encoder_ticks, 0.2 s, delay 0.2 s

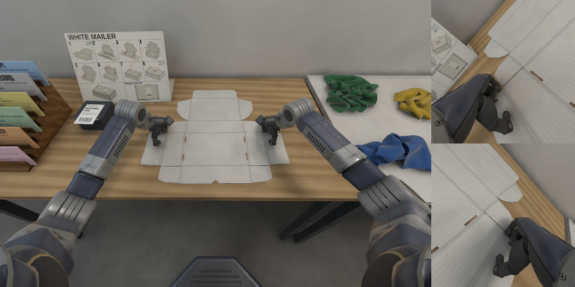R joints 40 58 -73 71 46 -65 16, 607 -216 781, -13 -2 -99, 97 18 -14, 31, tips 16 15 108, 16 79 108, 6 43 74, -10 40 66, -21 39 60. L joints 35 48 -55 72 34 -72 8, 604 220 781, -14 3 -99, -98 16 14, 31, tips 15 -15 108, 16 -79 108, 6 -43 74, -10 -40 66, -21 -39 59. Torso joints 521. Base. Head 0 52. Camera 112 -2 1376, 62 0 -79, 0 -100 0
2506,2703,1213,2859,2574,1310,2235,31,16,15,108,16,79,108,6,43,74,-10,40,66,-21,39,60,2449,2590,1423,2866,2433,1226,2140,31,15,-15,108,16,-79,108,6,-43,74,-10,-40,66,-21,-39,59,521,0,0,2048,2047,2635

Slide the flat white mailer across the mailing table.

2497,2705,1215,2839,2580,1317,2225,31,16,15,107,15,79,109,6,44,75,-10,40,66,-21,39,60,2440,2595,1424,2849,2435,1231,2139,32,15,-15,108,15,-79,108,6,-43,74,-10,-40,66,-20,-39,59,521,-75,46,2038,2048,2635
